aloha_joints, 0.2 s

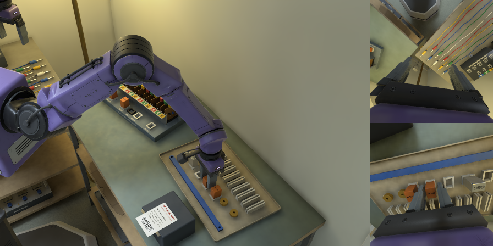R joints 152 43 -47 100 2 -36 -7, 293 -621 37, 0 0 -100, 62 78 0, 32. L joints 138 53 56 114 85 103 -161, 443 217 266, 0 0 -100, 0 100 0, 94. Torso joints 738. Base. Camera -435 -858 1018, 66 29 -69, 40 -91 0
[2.403, 0.920, 0.979, 1.982, 1.481, 1.804, -2.808, 1.00, 2.647, 0.744, -0.824, 1.743, 0.038, -0.620, -0.115, 0.34, 0.738, 0.000, 0.000, 0.000]

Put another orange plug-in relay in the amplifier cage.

[2.403, 0.920, 0.978, 1.982, 1.481, 1.804, -2.808, 1.00, 2.648, 0.744, -0.825, 1.742, 0.039, -0.623, -0.115, 0.09, 0.738, 0.000, 0.000, 0.000]
